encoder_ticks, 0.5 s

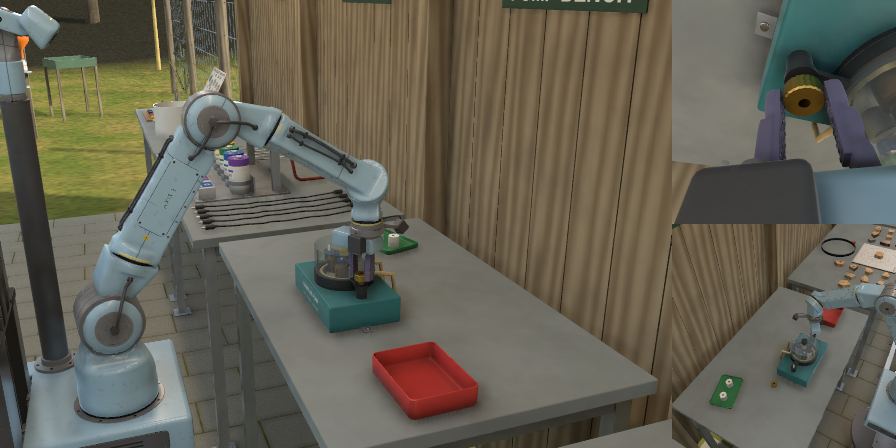R joints -7 27 -10 97 -12 67 125, 567 -5 116, 0 1 -100, -51 86 0, 29. Torso joints 394. Base. Camera 91 -1230 671, 30 90 -32, 95 -32 -1
1973,2351,1931,3149,1908,2809,3471,29,394,0,0,2048

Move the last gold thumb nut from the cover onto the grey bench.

2088,2360,2118,3128,1798,2822,2864,21,394,0,0,2048
